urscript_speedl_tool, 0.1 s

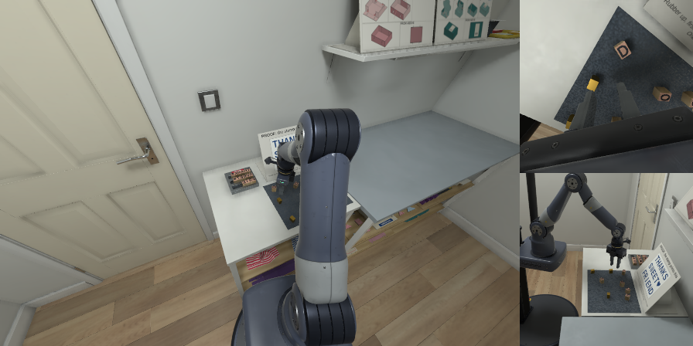R 105 627 525, -1 100 1, 29 0 96, 34. Base. Camera 702, 0 70 71, 100 0 0

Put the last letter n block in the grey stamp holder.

speedl(in_tool([-0.264, 0.012, 0.019, -0.03, -0.01, 0.96]), a=5)
rq_move(177)
set_base([0.000, 0.000, 0.00])
